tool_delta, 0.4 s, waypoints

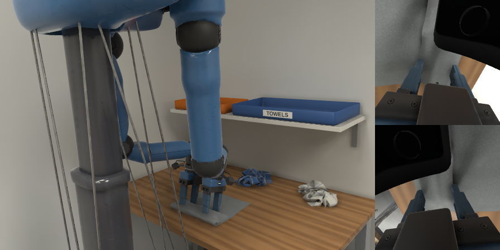R 59 591 1203, -18 97 -18, 68 25 69, 55. L -30 592 1290, -18 97 -18, -68 -26 -69, 55. Camera 623, -1 20 98, 100 5 0

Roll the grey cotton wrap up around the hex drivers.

R500501504500500500500 L500499504
